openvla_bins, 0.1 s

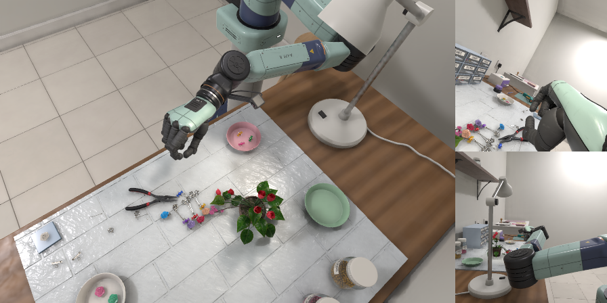R -102 17 547, -33 89 30, -48 12 -87, 1, tips 18 35 107, 19 59 108, 6 43 74, -10 40 66, -21 39 60. Camera 606, 4 -48 -88

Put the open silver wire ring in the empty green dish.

129 132 126 129 118 126 3 128 128 128 128 128 128 128 128 128 128 128 128 128 128 128
